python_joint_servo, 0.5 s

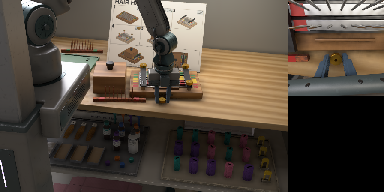R joints 27 60 -31 114 70 28 55, 328 -353 14, 0 0 -100, 24 -97 0, 29. Torso joints 585. Base. Camera -883 -466 716, 86 13 -49, 16 -99 2
arm.servo_j([0.472, 1.042, -0.540, 1.983, 1.220, 0.493, 0.955])
arm.gripper.move(0.029)
torso.move(0.585)
base.move(0.000, 0.000, 0.000)

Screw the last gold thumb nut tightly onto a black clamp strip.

arm.servo_j([0.449, 1.006, -0.569, 2.004, 1.188, 0.514, 0.982])
arm.gripper.move(0.000)
